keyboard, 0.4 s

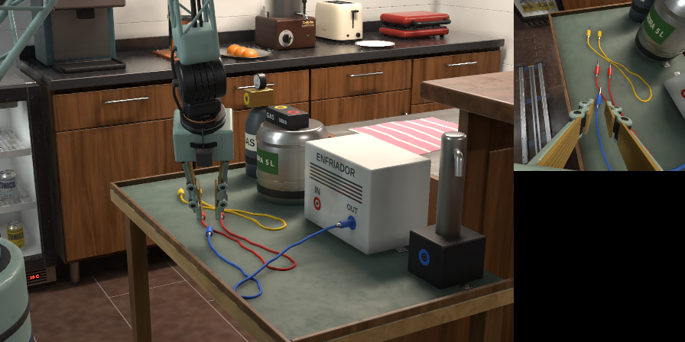R -111 572 1575, 0 91 40, 100 -1 4, 28. Camera 651, 0 30 95, 100 1 0

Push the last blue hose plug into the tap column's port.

> a1 f8 w4
